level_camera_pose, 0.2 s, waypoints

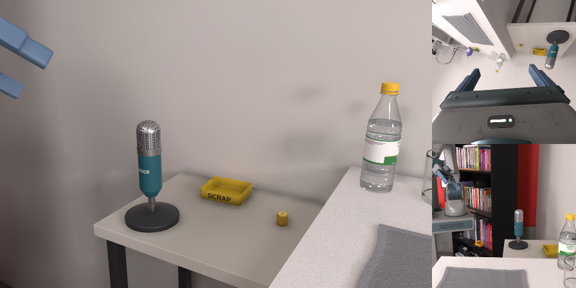R -218 73 464, 75 58 32, -61 41 67, 110. Camera 1260, 0 32 95, 100 -1 0
R445518366575558532439541567110

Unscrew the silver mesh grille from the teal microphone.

R449519371568564537428547551110
